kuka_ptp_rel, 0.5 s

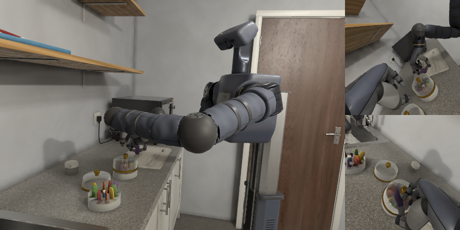R joints 8 26 -10 128 24 -89 33, 465 -195 119, 0 22 -98, 100 -4 -1, 7, tips 17 30 107, 18 61 108, 7 44 68, -10 41 60, -22 40 55. L joints 74 35 -81 89 131 -44 -63, 529 -18 227, -1 -48 -88, 1 88 -48, 8, tips 15 -31 125, 15 -63 125, 6 -43 74, -10 -40 66, -22 -39 60. Torso joints 840. Base. Camera 491 898 463, -17 -98 -13, -98 17 5

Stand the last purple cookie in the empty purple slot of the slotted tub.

R: PTP_REL {A1 4.42, A2 -7.28, A3 -3.56, A4 -5.00, A5 0.85, A6 3.55, A7 2.16}
R: GRIP(3.6)
L: PTP_REL {A1 1.62, A2 -5.84, A3 -5.75, A4 4.65, A5 -6.49, A6 10.37, A7 8.92}
L: GRIP(7.8)
